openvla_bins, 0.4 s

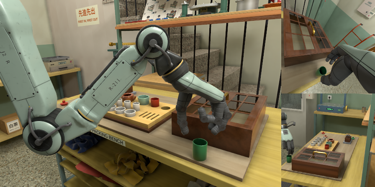R 158 91 513, 5 95 30, 100 -6 3, 57, tips 19 18 149, 31 94 150, 8 94 150, -13 48 79. Base. Camera 351, -5 -96 -29

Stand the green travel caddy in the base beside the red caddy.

129 142 131 129 134 129 126 128 128 128 128 128 128 128 128 128 128 128 128 128 128 128
